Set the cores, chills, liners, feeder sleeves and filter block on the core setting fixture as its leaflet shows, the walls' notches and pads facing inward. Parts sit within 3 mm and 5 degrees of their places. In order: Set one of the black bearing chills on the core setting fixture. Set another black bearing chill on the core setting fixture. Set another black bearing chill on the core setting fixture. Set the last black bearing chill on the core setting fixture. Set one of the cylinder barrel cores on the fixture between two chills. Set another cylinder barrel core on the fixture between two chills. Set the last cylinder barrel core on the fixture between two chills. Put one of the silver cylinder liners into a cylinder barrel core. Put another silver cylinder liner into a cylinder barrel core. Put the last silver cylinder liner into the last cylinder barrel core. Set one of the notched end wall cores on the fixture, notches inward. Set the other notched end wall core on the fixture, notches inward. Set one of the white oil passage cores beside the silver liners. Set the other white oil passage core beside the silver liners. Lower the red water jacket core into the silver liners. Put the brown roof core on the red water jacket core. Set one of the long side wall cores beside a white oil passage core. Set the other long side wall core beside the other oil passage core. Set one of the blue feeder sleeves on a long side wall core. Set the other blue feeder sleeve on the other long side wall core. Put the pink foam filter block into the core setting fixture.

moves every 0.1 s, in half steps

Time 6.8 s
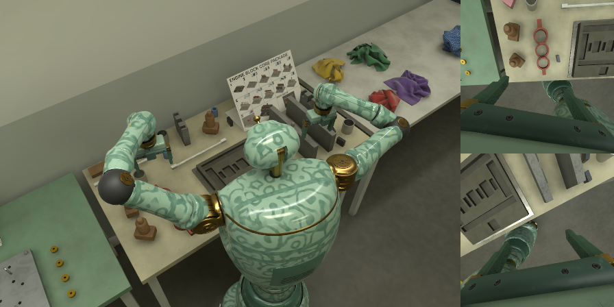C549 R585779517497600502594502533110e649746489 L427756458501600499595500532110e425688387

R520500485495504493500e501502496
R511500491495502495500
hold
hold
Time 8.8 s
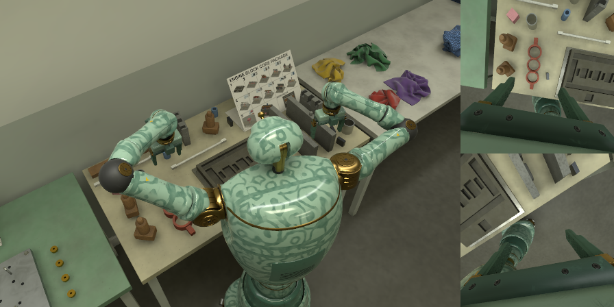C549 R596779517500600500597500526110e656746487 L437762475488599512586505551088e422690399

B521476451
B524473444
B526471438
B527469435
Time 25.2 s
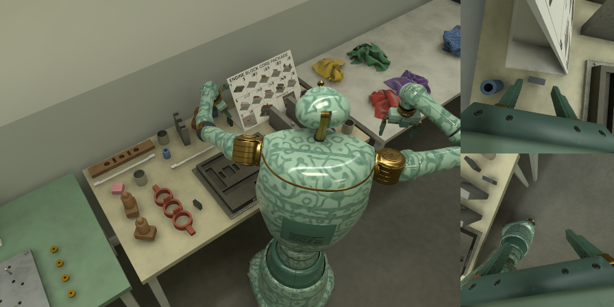C549 R665779512500600500598500481110e706746457 L488832608537591520549499413058e468779525

L504522498
L504528500502502500500
L502528500
L504530501
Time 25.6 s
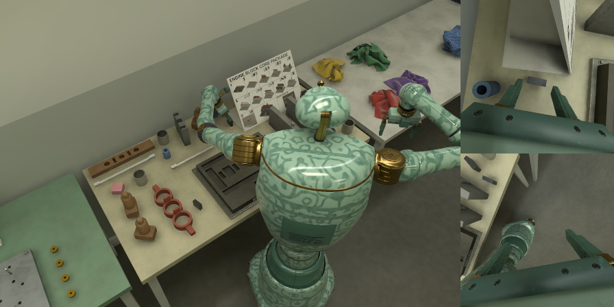C549 R665779512500600500598500481110e706746457 L489837608538590520548500412058e470782524

L511528505
L513528506
L511528505
L509526505
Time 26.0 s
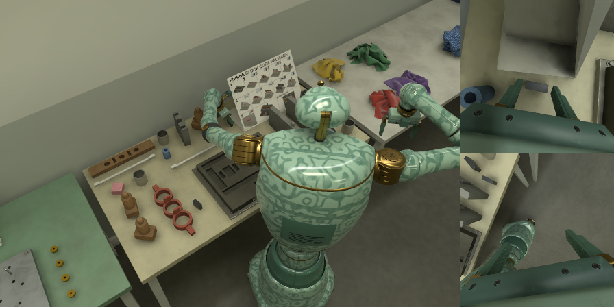C549 R665779512500600500598500481110e706746457 L491845609538590520548500412058e474783526

L511522505
L506512503
hold
hold
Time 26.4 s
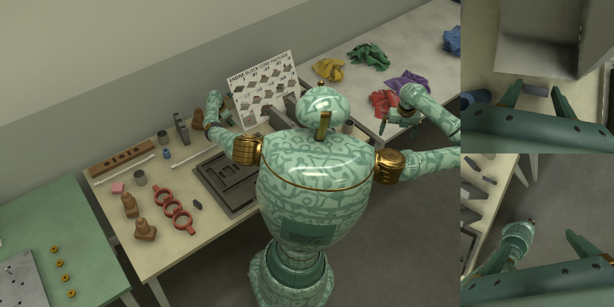C549 R665779512500600500598500481110e706746457 L492847610538590520548500412058e477784527

L500498498500500500474
hold
hold
hold
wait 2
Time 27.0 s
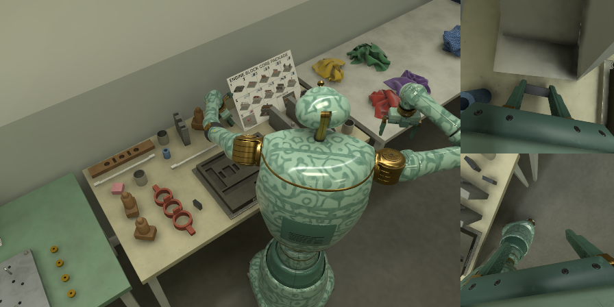C549 R665779512500600500598500481110e706746457 L492847610538590520548500412043e476784527

L491482495
L485462490
L487446479
L498440466500498500500
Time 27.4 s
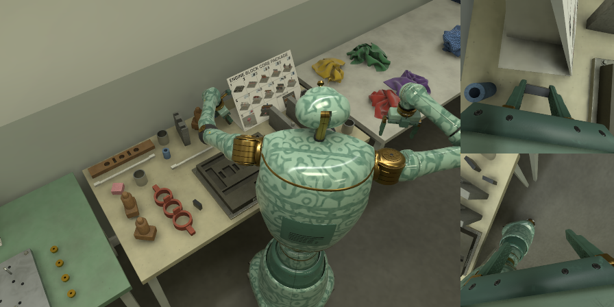C549 R665779512500600500598500481110e706746457 L490839606537591521548501412043e470783524

L525448444500496500500
L551462423500496498500
L566472411
L570474411498498498500
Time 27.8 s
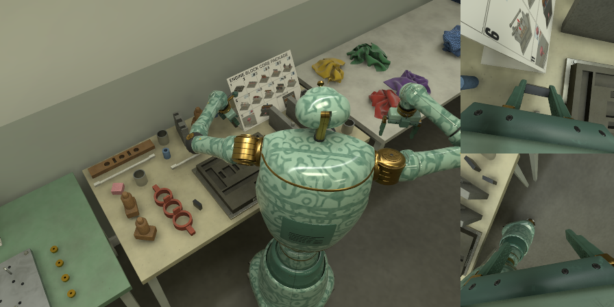C549 R665779512500600500598500481110e706746457 L501831590536591522551501414043e457783511

L570476411498496498500
L568478411498496498500
L567482409500496498500
L567484409500496498500
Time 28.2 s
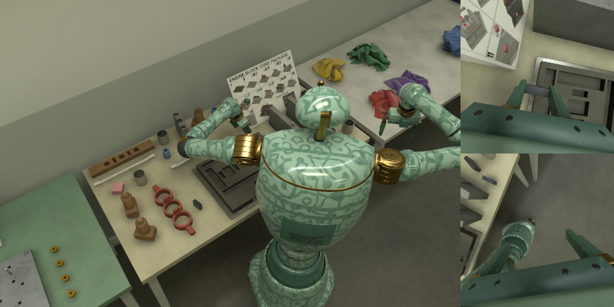C549 R665779512500600500598500481110e706746457 L515827571535591524554501416043e450780503

L568490411
L568496411498496498500
L562504418
L554512429500498498500
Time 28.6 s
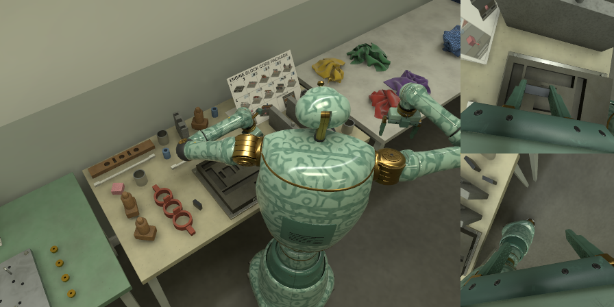C549 R665779512500600500598500481110e706746457 L527827555535591524556500417043e449781500

L538522451500498498500
L521526471
L508518485498500500500
L503508494
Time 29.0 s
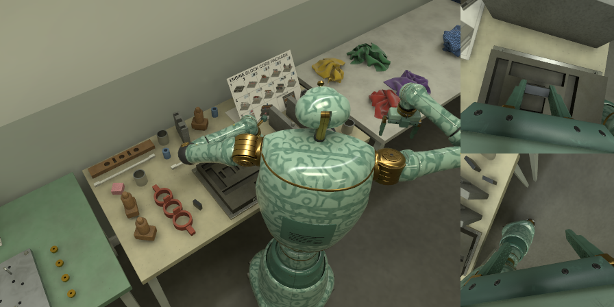C549 R665779512500600500598500481110e706746457 L532832548535591524557500418043e450785499

L502502498
hold
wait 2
L500500500
L498502500
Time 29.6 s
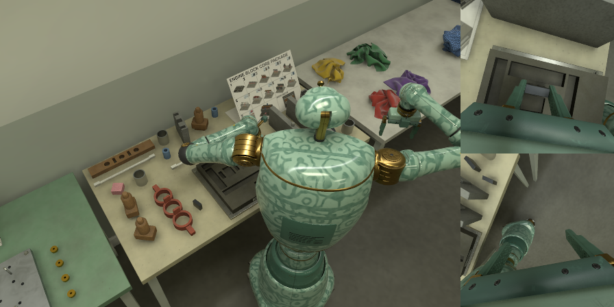C549 R665779512500600500598500481110e706746457 L533833548535591524557500418043e451786499

L498510498
L498516498
L500518498
L500518500
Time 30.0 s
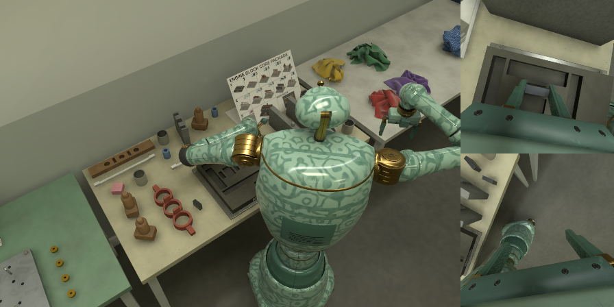C549 R665779512500600500598500481110e706746457 L532836547535591524557500418043e451787498

L500520500
L500520498
L500512498
hold
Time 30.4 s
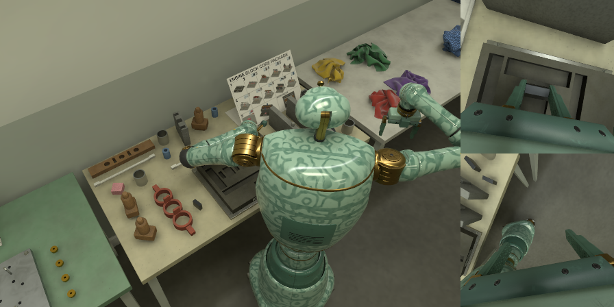C549 R665779512500600500598500481110e706746457 L532839548535591524557499418043e451789497

hold
L500502500500502500515
L500502500500502500509
hold
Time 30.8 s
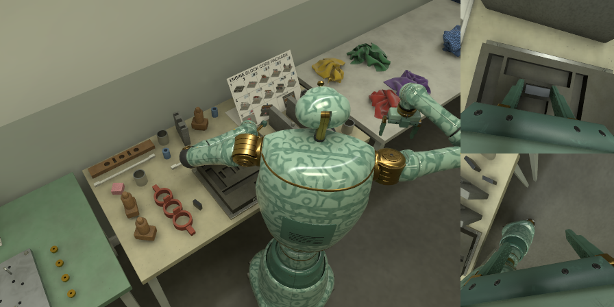C549 R665779512500600500598500481110e706746457 L532840548535591523556499417052e451789497

hold
R497496504500494500500 L500488498
R492490513500482500500 L500470500
R483496526500466500462 L498450500
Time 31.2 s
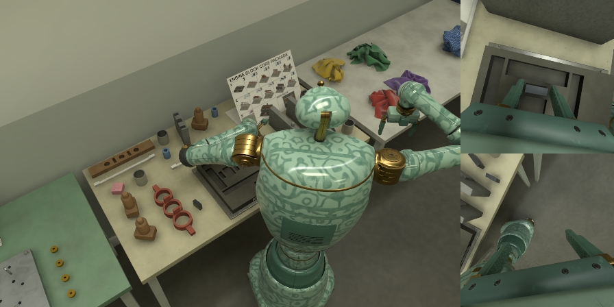C549 R663778514500600500600500490110e706746459 L533836548535591524557500417052e451787498

R477512539500450502500e490508546 L494434499498498502500
R472528548500438502500 L486422498497500504500
R468540552500430502500 L477412495495500509500
R466546553500428500500 L467406494491500511500
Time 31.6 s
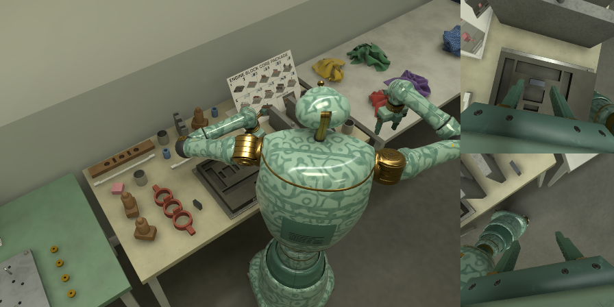C549 R657784524499600499593501537072e703751471 L529818547531593521557500418052e448779502

R466550553500428500500e475540556 L461406491490500513500
R466554555500428502500 L456406489488500516500
R466556555500428502500 L452408490486500518500
R468556554502428502500 L448412490486500518500
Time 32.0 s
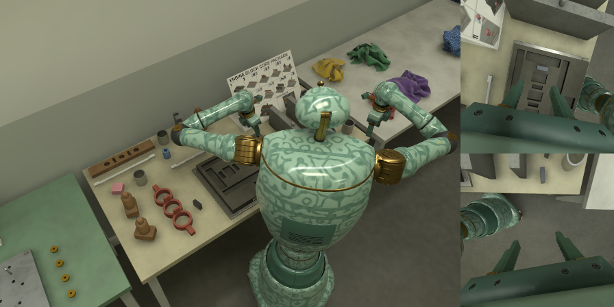C549 R650796536499600498561502579072e696761483 L519799545519597514557500418052e445765507

R468558554502428502500e457556544 L446412489486500520500
R468560554500428500500 L446418487484500520500
R466564555500426500500 L446428489484500520500
R466566555502426502500e444560533 L452448490488500518500
